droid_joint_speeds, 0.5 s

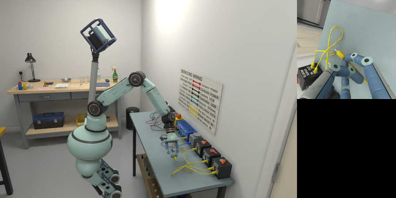R joints 27 38 99 -61 34 -59, 437 -387 63, -1 -60 -80, 7 79 -60, 13, tips 0 28 103, 8 -1 143, -8 0 143. Torso joints 266. Base. Camera -6 -1339 795, 25 92 -32, 97 -25 3

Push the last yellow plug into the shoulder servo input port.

[0.12, -0.12, 0.14, -0.52, -0.52, -0.13, 0.91, 0.000, 0.000, 0.000, 0.000, 0.000, 0.000, 0.000, 0.000, 0.000, 0.000, 0.000, 0.000, 0.000]
